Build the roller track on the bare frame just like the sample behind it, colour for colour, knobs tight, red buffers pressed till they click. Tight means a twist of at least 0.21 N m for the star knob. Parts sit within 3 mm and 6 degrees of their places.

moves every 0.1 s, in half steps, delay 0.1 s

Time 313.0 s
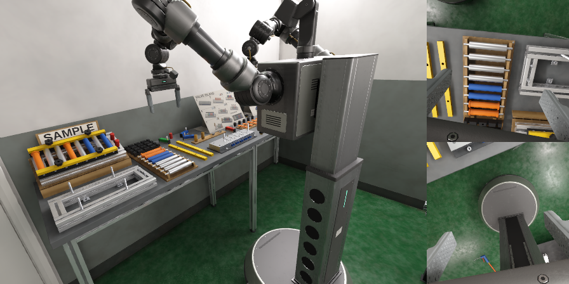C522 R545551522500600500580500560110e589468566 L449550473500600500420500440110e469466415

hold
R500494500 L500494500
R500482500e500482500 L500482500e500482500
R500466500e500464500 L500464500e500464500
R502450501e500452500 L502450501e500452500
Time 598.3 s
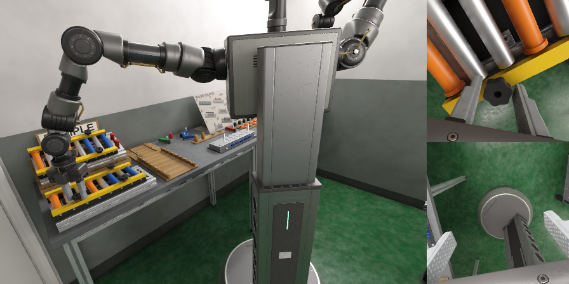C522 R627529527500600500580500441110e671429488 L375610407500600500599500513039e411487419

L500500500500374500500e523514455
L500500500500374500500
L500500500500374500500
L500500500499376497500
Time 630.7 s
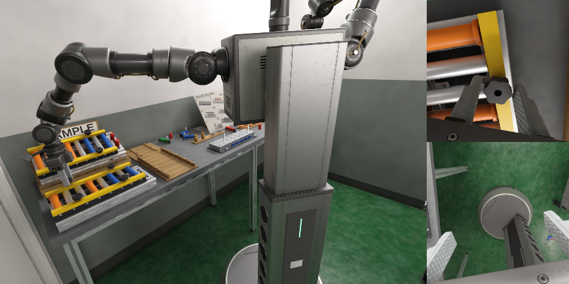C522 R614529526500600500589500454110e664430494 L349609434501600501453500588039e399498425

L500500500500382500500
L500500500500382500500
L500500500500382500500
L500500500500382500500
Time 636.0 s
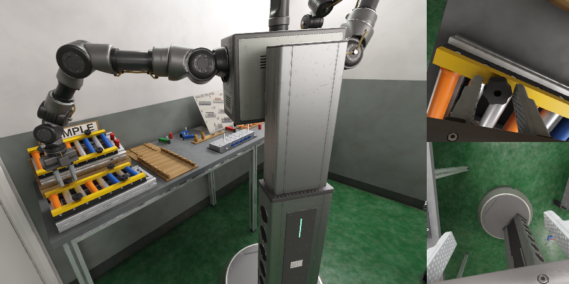C522 R614529526500600500589500454110e664430494 L349609434500600500547500589039e399496429

L500500500500378500500
L500498500498380499500
L500498500498378499500
L500500500500378500500
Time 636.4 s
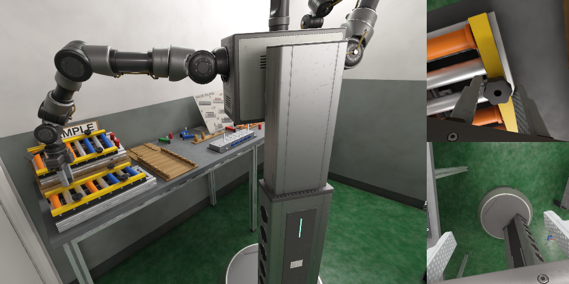C522 R614529526500600500589500454110e664430494 L349609434500600500464500593039e399497426

L500500500500376500500
L501500498500378500500
L500500500500378500500
L500500500500378500500
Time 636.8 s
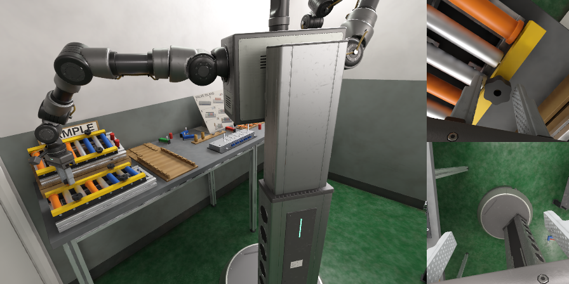C522 R614529526500600500589500454110e664430494 L349609434500600500406500534039e399499423

L500500500500378500500
L501500498500380500500
L502500501500390500500
L502498501500414500461
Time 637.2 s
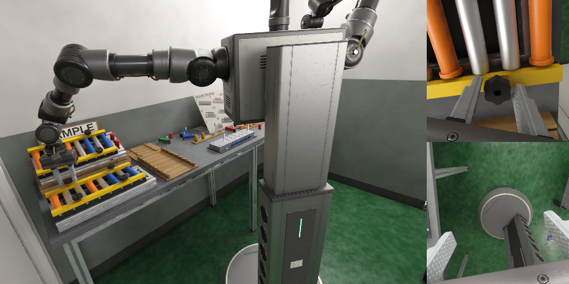C522 R614529526500600500589500454110e664430494 L349609434500600500412500453039e400501421

L502500501500486500500
L500500500500560500500
L500500500500606500500
L500500500500620500500
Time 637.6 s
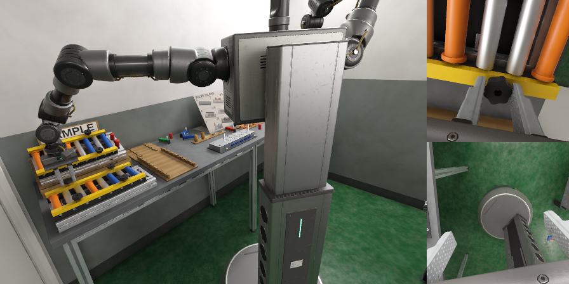C522 R614529526500600500589500454110e664430494 L349609434500600500421500439030e400501421

L500500500500624500500
L500500500500624500500
L500500500500622500500
L500500500500622500500
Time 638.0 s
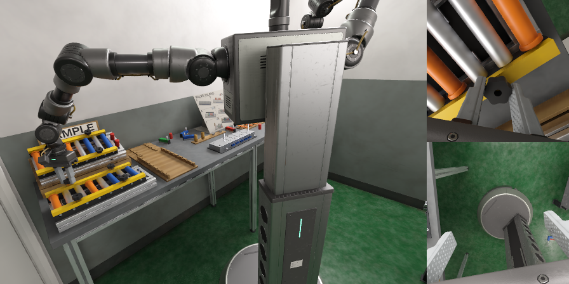C522 R614529526500600500589500454110e664430494 L349609434500600500402500518030e399499423

L500500500500622500500
L500500500500622500500
L500500500500622500500
L500500500500622500500
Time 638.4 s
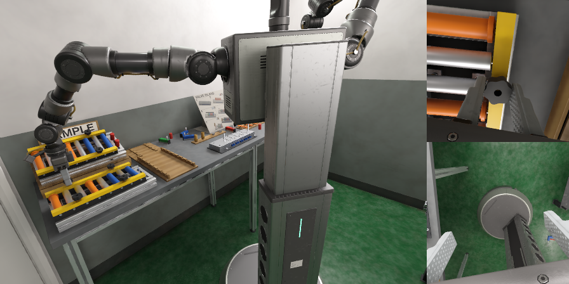C522 R614529526500600500589500454110e664430494 L349609434500600500448500586030e399498425

L500500500500622500500
L500500500500622500500
L500500500500622500500
L500500500500622500500
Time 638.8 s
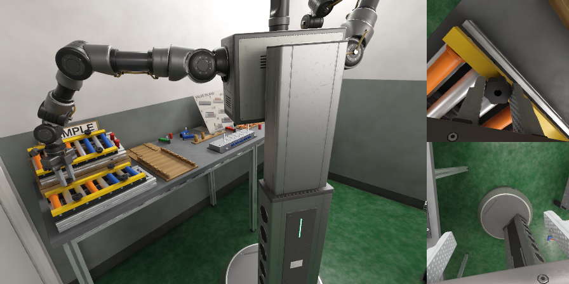C522 R614529526500600500589500454110e664430494 L349609434500600500530500595030e399496429

L500500500500622500500
L500500500500622500500
L500500500500624500500
L500500500500622500500
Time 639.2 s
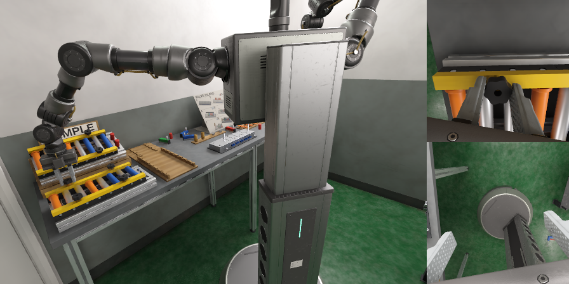C522 R614529526500600500589500454110e664430494 L349610434500600500592500540030e398495433

L500500500500620500500
L500500500500620500500
L500500500500624500500
L500500500500620500500
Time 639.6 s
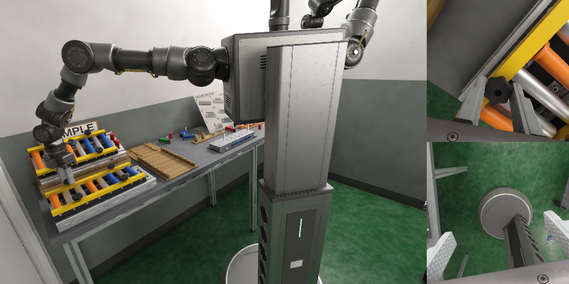C522 R614529526500600500589500454110e664430494 L349610434500600500591500458030e398495438

L500500500500606500500
L500500500500586500500
L500500500500550500500
L500500500500520500500
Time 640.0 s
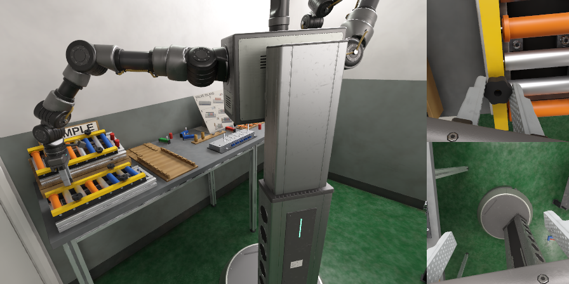C522 R614529526500600500589500454110e664430494 L349610434500600500538500408030e398496443

hold
hold
L500500500500472500510
L500500500500442500509
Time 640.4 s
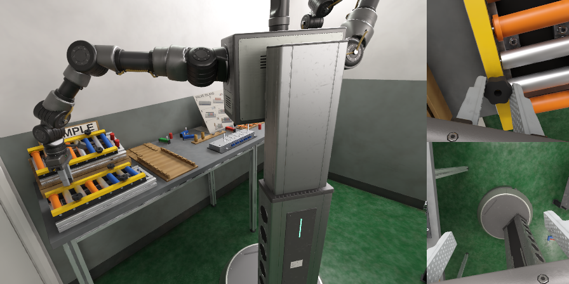C522 R614529526500600500589500454110e664430494 L349610434500600500530500404030e398496444

L500500500500408500500
L501500498500388500500
L500500500500376500500
L502500501500376500500
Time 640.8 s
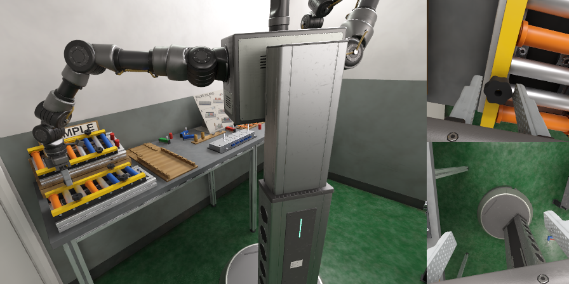C522 R614529526500600500589500454110e664430494 L349610434500600500576500435039e398495440

L500500500500376500500
L501500498500376500500
L500500500500376500500
L501500498500376500500
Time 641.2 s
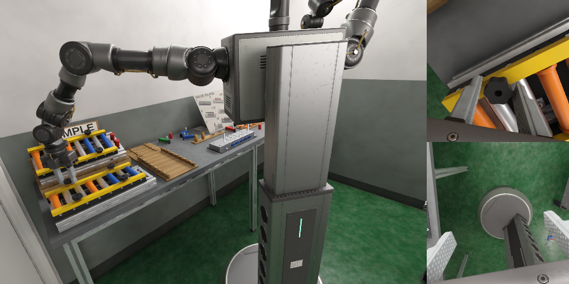C522 R614529526500600500589500454110e664430494 L349610434500600500599500516039e398495434

L500498500500376500500
L500500500500374500500
L500500500500376500500
L500500500500376500500
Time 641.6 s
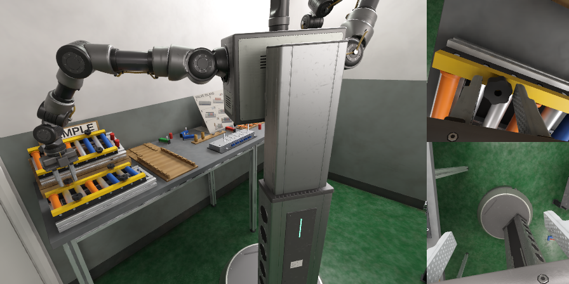C522 R614529526500600500589500454110e664430494 L349610434500600500552500586039e399496429

L500498500498374499500
L500500500498376499500
L500500500500376500500
L501500498500376500500
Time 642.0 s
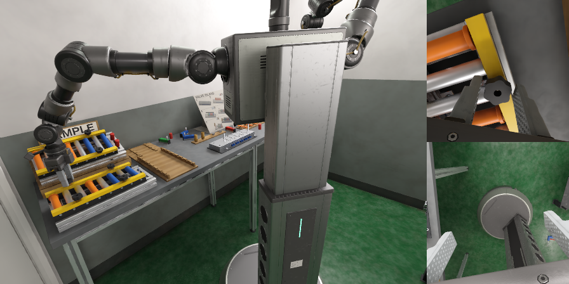C522 R614529526500600500589500454110e664430494 L349610434500600500468500595039e399498426

L500498500500376500500
L500500500498376499500
L500500500498374499500
L502500501500374500500
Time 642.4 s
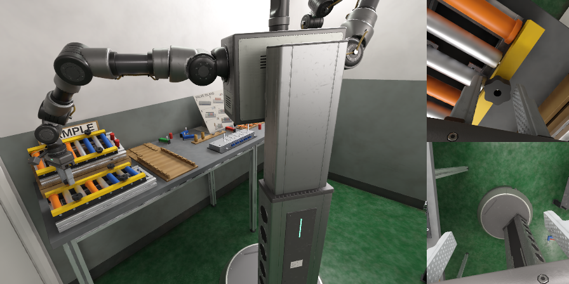C522 R614529526500600500589500454110e664430494 L349610434500600500407500537039e399500423

L502500501500374500500
L501500498500378500500
L501500498500388500500
L500500500500414500461
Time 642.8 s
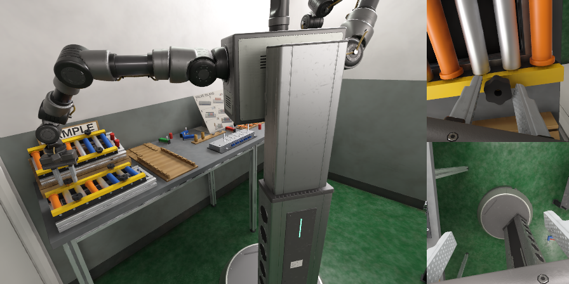C522 R614529526500600500589500454110e664430494 L349610434500600500412500453039e399501421

L502500501500484500500
L500500500500560500500
L500498500500606500500
L500498500500618500500
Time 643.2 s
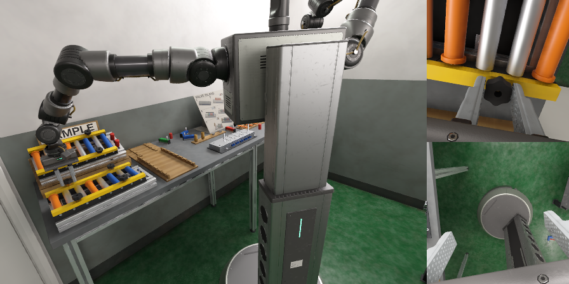C522 R614529526500600500589500454110e664430494 L349610434500600500421500439030e400501421

L500498500500620500500
L500498500500622500500
L500498500500622500500
L500498500500624500500
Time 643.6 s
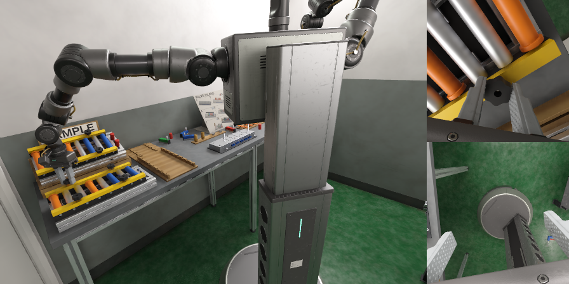C522 R614529526500600500589500454110e664430494 L349610434500600500402500517029e399500423

L500498500500624500500
L500498500500622500500
L500498500500622500500
L500498500500622500500
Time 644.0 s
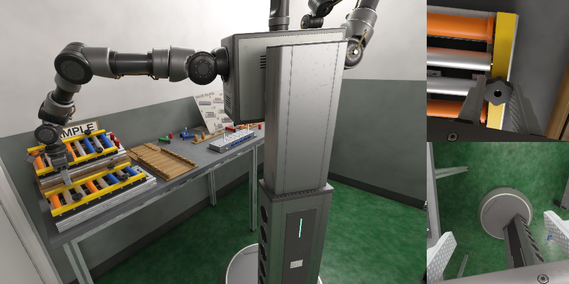C522 R614529526500600500589500454110e664430494 L349610434500600500449500586029e399498425

L500498500500622500500
L500498500500622500500
L500498500500622500500
L500498500500624500500
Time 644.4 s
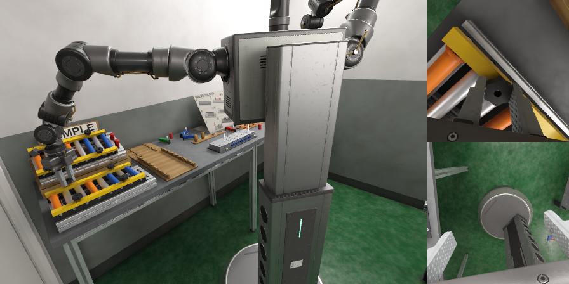C522 R614529526500600500589500454110e664430494 L349610434500600500530500595029e399497428

L500498500500622500500
L500498500500622500500
L500498500500622500500
L500498500500622500500
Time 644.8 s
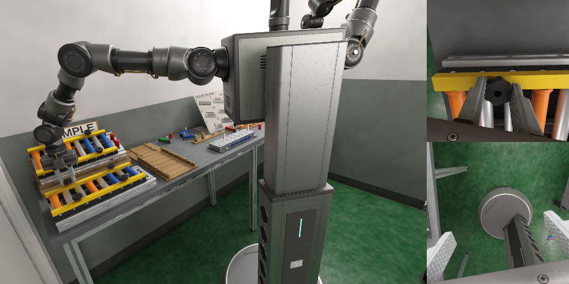C522 R614529526500600500589500454110e664430494 L349610434500600500592500540029e398496433

L500498500500622500500
L500498500500622500500
L500498500500622500500
L500498500500620500500
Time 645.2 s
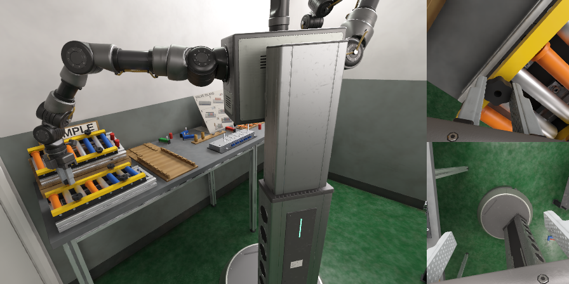C522 R614529526500600500589500454110e664430494 L349610434500600500590500457029e398495438

L500498500500604500500
L500498500500586500500
L500498500500552500500
hold
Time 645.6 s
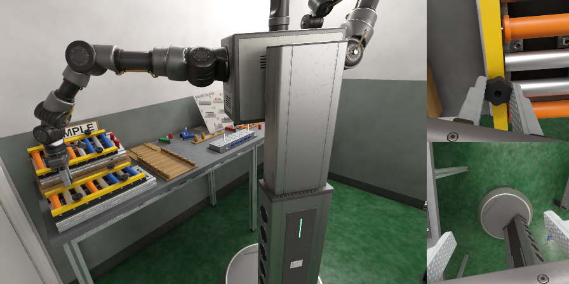C522 R614529526500600500589500454110e664430494 L349610434500600500539500408029e398496442

hold
hold
L500498500500472500510
L500498500500442500500
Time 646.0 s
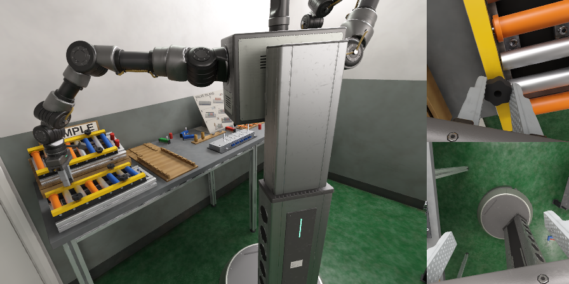C522 R614529526500600500589500454110e664430494 L349610434500600500530500405029e398496443

L500498500500410500500
L501500498500388500500
L501502498500376500500
L501502498500376500500
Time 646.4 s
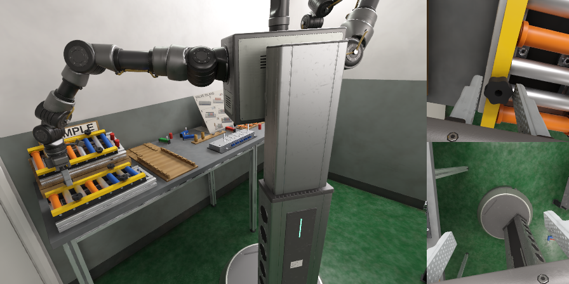C522 R614529526500600500589500454110e664430494 L349610434500600500576500435039e398495439

L500500500500374500500
L500498500500376500500
L502500501500374500500
L503500499500376500500
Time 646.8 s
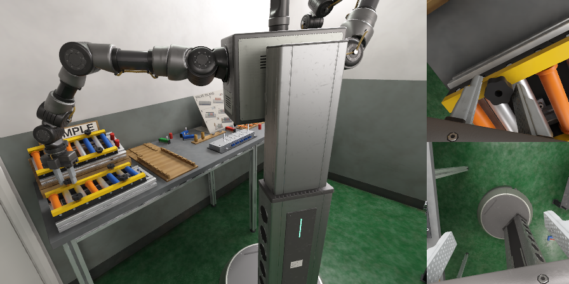C522 R614529526500600500589500454110e664430494 L349610434500600500599500516039e398495434

L500500500500374500500
L500500500500376500500
L500500500500376500500
L500498500500374500500
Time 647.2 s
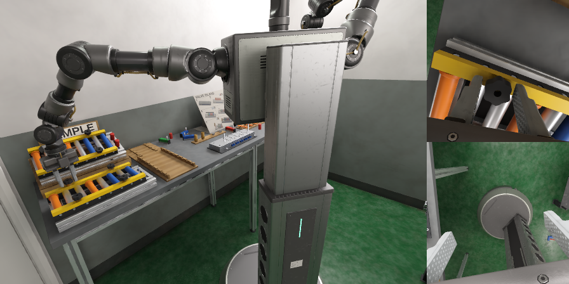C522 R614529526500600500589500454110e664430494 L349610434500600500552500586039e399497429

L500498500500374500500
L500500500500374500500
L500500500500376500500
L500500500500374500500
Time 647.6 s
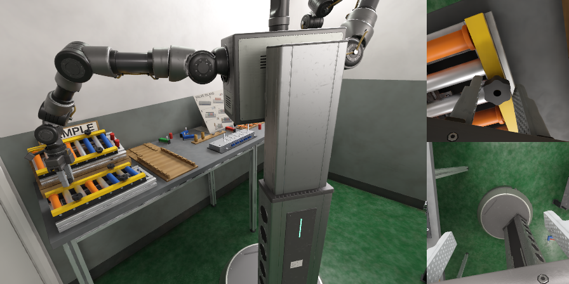C522 R614529526500600500589500454110e664430494 L349610434500600500467500595039e399498426

L501500498500376500500
L501500498500376500500
L500498500500376500500
L500498500500376500500
